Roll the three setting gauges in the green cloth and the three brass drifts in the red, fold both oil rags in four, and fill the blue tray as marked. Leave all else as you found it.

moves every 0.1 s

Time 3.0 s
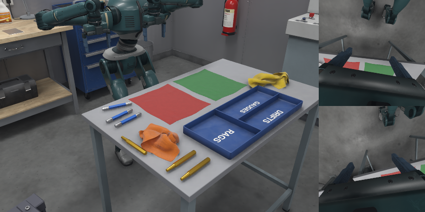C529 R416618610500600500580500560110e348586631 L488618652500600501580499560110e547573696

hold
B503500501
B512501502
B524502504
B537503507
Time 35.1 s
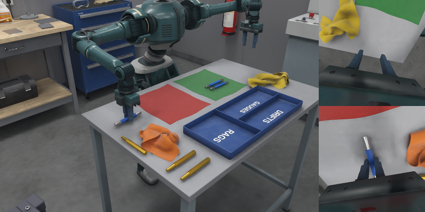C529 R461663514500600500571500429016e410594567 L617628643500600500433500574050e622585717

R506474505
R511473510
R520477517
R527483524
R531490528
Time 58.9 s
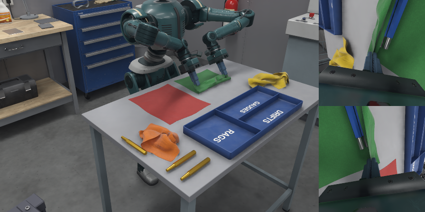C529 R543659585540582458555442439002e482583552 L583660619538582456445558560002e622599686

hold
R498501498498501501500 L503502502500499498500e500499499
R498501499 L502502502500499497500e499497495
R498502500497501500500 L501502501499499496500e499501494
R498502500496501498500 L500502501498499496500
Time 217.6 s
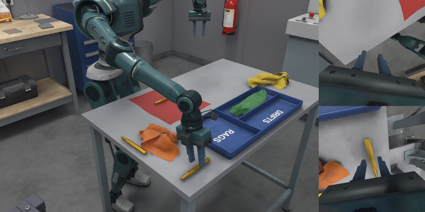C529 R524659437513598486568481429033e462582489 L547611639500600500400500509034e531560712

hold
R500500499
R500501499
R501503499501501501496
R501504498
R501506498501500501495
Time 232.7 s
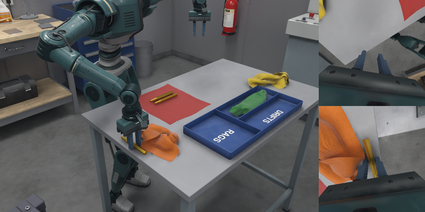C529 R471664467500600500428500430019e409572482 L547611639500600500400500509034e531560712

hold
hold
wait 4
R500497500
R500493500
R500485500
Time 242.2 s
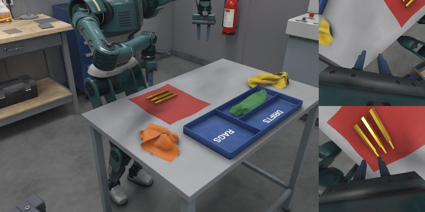C529 R482647565500600500528500404032e445588501 L550611618500600500406500534034e554560692

B496514433
B496511443
B497509456
B498506472
B500503487
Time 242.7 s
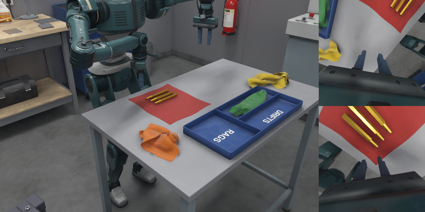C529 R473647564500600500509500400032e425588508 L550611602500600500414500551034e567560675

hold
hold
hold
hold
hold
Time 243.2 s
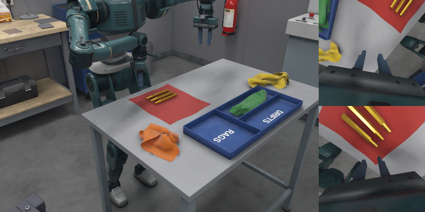C529 R473647564500600500509500400032e424588508 L550611602500600500414500551034e568560675

hold
R500500500500501500500 L497503500500498500500
R499500500500502500500 L494506500500496500500
R498500500500505500500 L488512499500492500500
R498501500500507500500 L482517498500489500500
R497502500500509500500 L477521498500486500500
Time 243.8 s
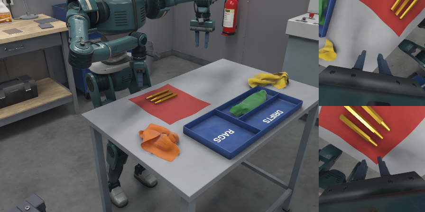C529 R472647564500600500502500400032e424589508 L545616602501600500409500542034e568561673

R497502500500509500500 L476523498500484500500
R496502500500510500500 L475524499500483501500
R496502500500510500500 L475523499500483501500
R496503500500510500500 L476523499500483500500
R497503500500510500500 L477523498500483500500
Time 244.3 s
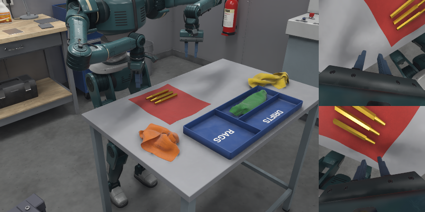C529 R470648564500600500485500401032e421591508 L533628601500600501401500513034e570565665

R497504500500510500500 L478522499499483500500
R496504500500510500500 L478521499499482500500
R496504501500510500500 L479520500500482501500e500509483
R496504501500510500500 L479520500500483501500e499508481
R496504501500510500500 L480520500500483500500e499513482
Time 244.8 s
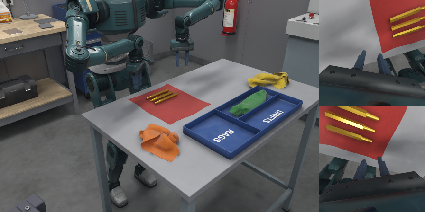C529 R469650564500600500467500406032e419593508 L521639600500600500402500482034e570570656

R496505501500511500500 L480520500500483500500e498514481
R496505500500513500500 L481518500500483500500e498514483
R495505500501515501500 L481518501500483500500
R495505501500516501500 L480517501500482500500
R495506502500516500500 L480516501500483500500
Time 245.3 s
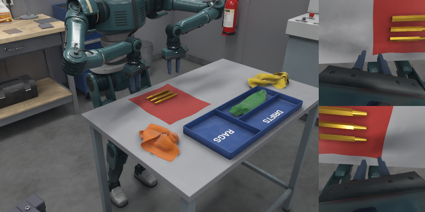C529 R466653564500600500445500416032e416596509 L511648600500600500412500453034e568579646

R496507502500516500500 L482516501499483500500
R496508502500516500500 L484516502499483500500
R496509501500516500500 L487516502500483501500
R496509502500516500500 L489516501500483501500
R498509501500511500500 L492516501500488500500
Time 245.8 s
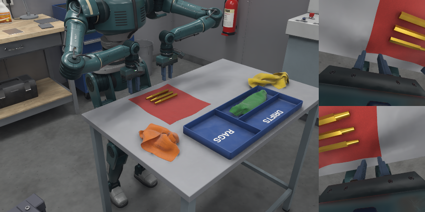C529 R464657565500600500424500435032e413601511 L503657601500600500430500429034e565588641

R500510501500506500500 L495515501500494500500
R500510500 L498513501
R500509501500501500500e500501500 L499511501500499500500
R500506500 L500507500
R500503500 L500504500
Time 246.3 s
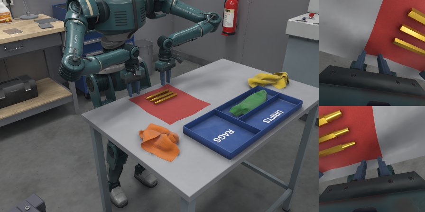C529 R464662565500600500420500440032e412603511 L502663601500600500434500424034e564593641

L500502500
hold
hold
hold
R500503500 L499503500
R500508499500501500500 L497507501500499500500
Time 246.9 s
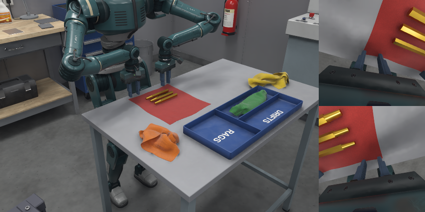C529 R464662565500600500420500440032e412603512 L501664601500600500434500425034e564593641

R500510499 L496509502
R500507500 L497506501
R500504501 L499504500
R500503500
R500504500 L500503501
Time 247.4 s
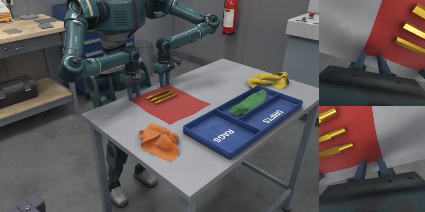C529 R464665565500600500420500441033e412604512 L500666601500600500435500424034e563595640

hold
R500503500501500500497 L500502500500500500496
hold
R501503500501500500500 L499503500
hold
R501502501501500500497 L500502500500500501496
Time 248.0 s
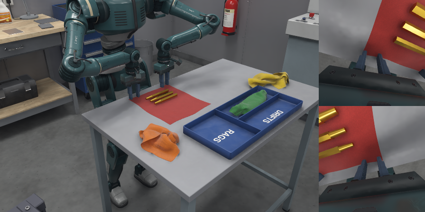C529 R464665565500600500420500441030e412604512 L500666601501600500435500424030e563595640

L499502500
R501503501501500500497
hold
R501502501500500500497 L500502500500500500496
hold
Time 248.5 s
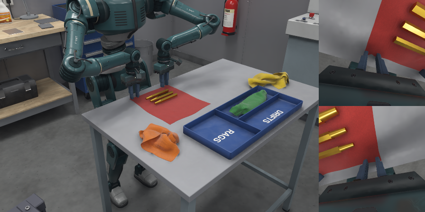C529 R464665565499600500420499441022e412604512 L500666601500600500435500424023e563595640

hold
R500503500
R500503501501500500497 L500502499500500500496
R501503501 L499502499
hold
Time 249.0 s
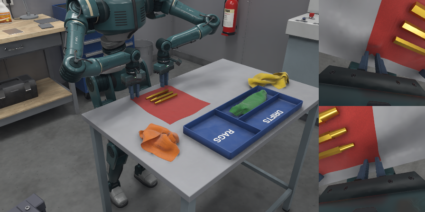C529 R464665565499600500420499441019e413605512 L500666601500600500435500424019e563595639

L500503500
R500502501501500499496 L500503500500500501496
R501502501 L500502500
R501503501 L500502500
hold
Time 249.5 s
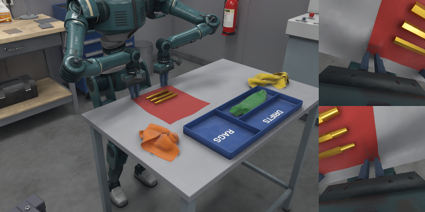C529 R464665565500600500420500441016e412605512 L500666601500600500435500424016e563595640

R500503501500500500496 L499502499500500500496
hold
R501502501501500500497 L500503499500500500497
L500503500
R501503501500500500497 L500502500500500500497
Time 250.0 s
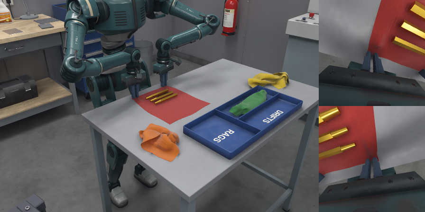C529 R465665566500600500419500441009e413605513 L499666601500600500435500424009e562596639

hold
R500503501500500501505 L499502499500500500505
L499503499
R500503501501500500495 L499503499501500500495
hold
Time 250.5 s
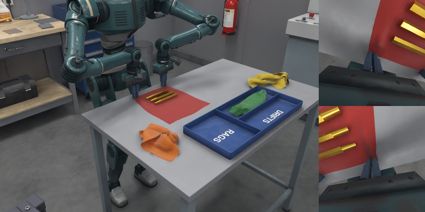C529 R465665566500600500420500441004e413605513 L499666601500600500435500424000e562596638

R500502501 L500502499
hold
R500503501
hold
hold
L500503500
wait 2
L501503500500500501510
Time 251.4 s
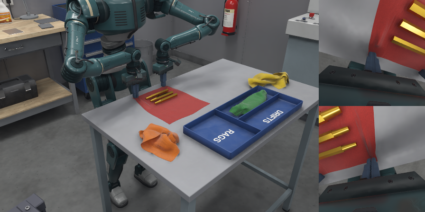C529 R465665566500600500419500441001e413605513 L499666600500600500435500424000e562596638

L502502500500500501509
L502502501500500500514
L502502502
L503502502500500500512
L503502502
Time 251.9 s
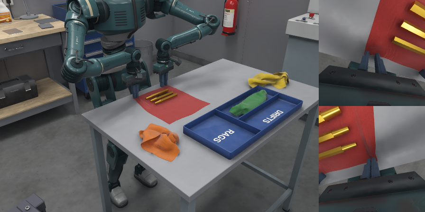C529 R465665566500600500420500441001e413605513 L499666601500600500435500424021e562596639

L503502502500500500508
hold
L503502502500500500507
L503502502
L503502502
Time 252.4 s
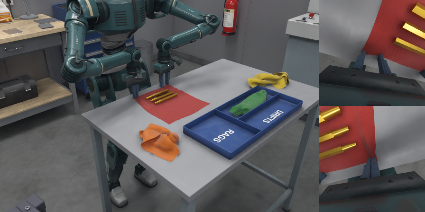C529 R465665566500600500420500441001e413605513 L500666601500600500435500424035e563595641

L502503501
R500503500
hold
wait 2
L502502500501500499500
L502502500502500499500
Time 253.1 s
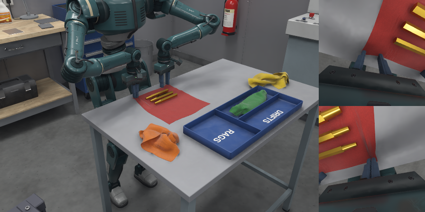C529 R465665566500600500420500441001e413605513 L500666601501600500435501424036e563595640

L501502500502500499500
L501503501501500499500
hold
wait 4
L501502500
L501502500500500500496
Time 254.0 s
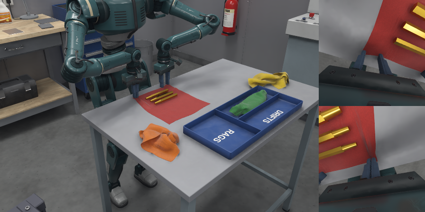C529 R465665566500600500420500441001e413605513 L500665601501600501435501424036e563595640

L501503500
L500503500501500500493
hold
L500503500501500499495
hold
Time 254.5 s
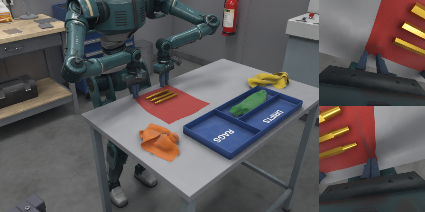C529 R465665566500600500420500441001e413605513 L500666601501600500435501424024e562596639

L500502500501500500495
hold
L500503500501500500496
L499503499
L499503499500500499496
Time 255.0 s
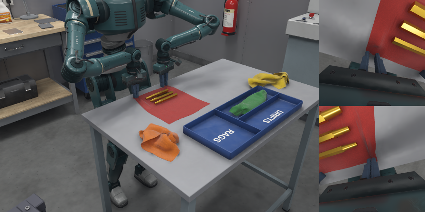C529 R465665566500600500420500441001e413605513 L499666600501600501435501424013e562596638

hold
L500502500501500500496
hold
L500503500501500500497
L500503500
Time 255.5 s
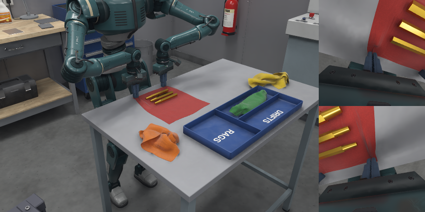C529 R465665566500600500420500441001e413605513 L499666600501600501435501424002e562596638

L500502500
hold
L500503500
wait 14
L500502500500499500511
hold
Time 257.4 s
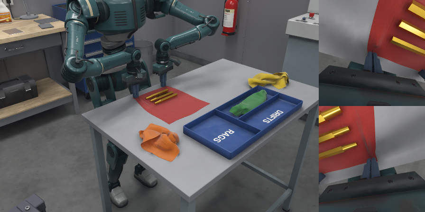C529 R465665566500600500420500441001e413605513 L499666600501600501435501424004e562596637

hold
hold
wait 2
L501503500501500500493
L501503500501500500493
L501503500500500500494
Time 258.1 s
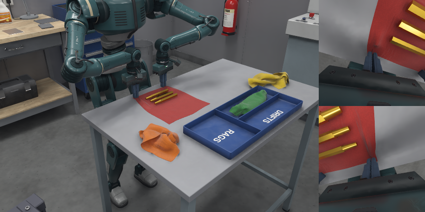C529 R465665566500600500420500441001e413605513 L499666600501600501435501424003e562596637

L501502501
L501502501501500500495
hold
L500503501
hold
hold
L501502501
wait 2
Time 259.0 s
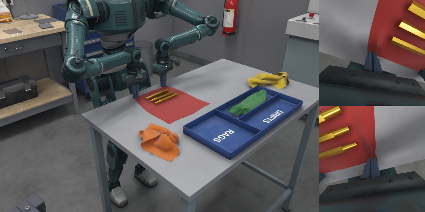C529 R465665566500600500420500441001e413605513 L499666600501600501435501424002e562596637

hold
L501503501
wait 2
R499501500 L501502500
R500500499501500501500 L501500500
R501496498502500502500 L502497499501500501500
R502492497502500502500 L502494498502500502500
R503490496502499503500 L504491496502500503500
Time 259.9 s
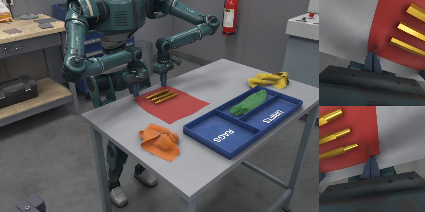C529 R466663566498600502420500440001e414604512 L499664599499600503435501424002e562596637

R503490495503499503500 L504490495503501503500
R505490494504499504500 L505490494504501504500
R506490493505499505500 L506490493505501505500
R508490492506498505500 L508490492506502506500
R508491491506498505500 L508491491506502506500
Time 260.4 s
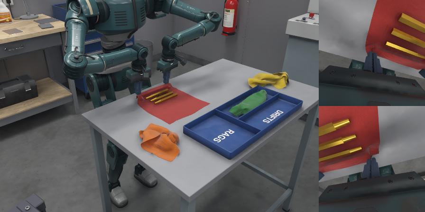C529 R469658562490599511421499438001e416601511 L503659596490599511433502426002e564591638

R508493490506499505500 L508492490506502506500
R509494490506499505500 L508494491506502506500
R509496490507499505500 L508495491506502506500
R508497491507498506500 L508496490506501506500
R508497490507498506500 L508496490507501506500
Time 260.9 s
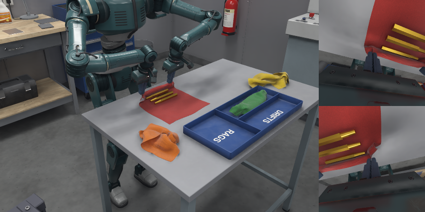C529 R473655557479595522423498436001e418599510 L507656591480595522431502428002e564589637

R509497490507498506500 L509497490507502506500
R509498490507499506500 L509498490507502507500
R509498491507499506500 L508498490506501507500
R508499491507499506500 L507499491506501507500
R508501491507499506500 L508500492507502506500
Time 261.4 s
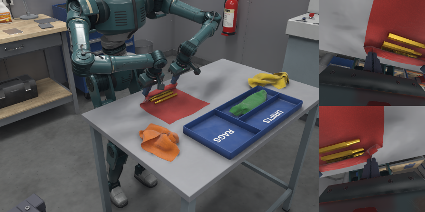C529 R478654552468589534424498435001e424598511 L511655586469589534428502430002e563590633

R508502491507499505500 L508501492507502507500
R508503491508498505500 L507502492506501507500
R507503491508498506500 L507504492506501507500
R507504492507499506500 L507504492506502506500
R507504493506499505500 L507504492506502506500
